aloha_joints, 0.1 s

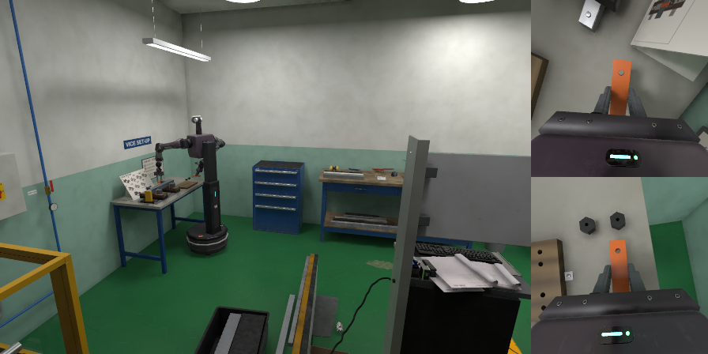R joints 51 69 -107 112 -6 -34 -94, 403 -240 72, 48 14 -86, 29 -96 0, 29. L joints 82 29 -123 66 -63 6 83, 512 279 86, -11 13 -99, 74 68 1, 29. Torso joints 882. Base. Camera -2577 2442 1052, 55 -80 -25, -83 -56 0
[1.430, 0.507, -2.152, 1.153, -1.092, 0.104, 1.452, 0.27, 0.889, 1.198, -1.862, 1.961, -0.107, -0.590, -1.644, 0.27, 0.882, 0.000, 0.000, 0.000]

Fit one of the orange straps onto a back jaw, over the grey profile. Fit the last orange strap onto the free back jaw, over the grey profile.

[1.552, 0.575, -2.186, 1.320, -1.122, 0.077, 1.265, 0.00, 0.942, 1.172, -1.819, 2.044, -0.239, -0.693, -1.521, 0.00, 0.882, 0.000, 0.000, 0.000]
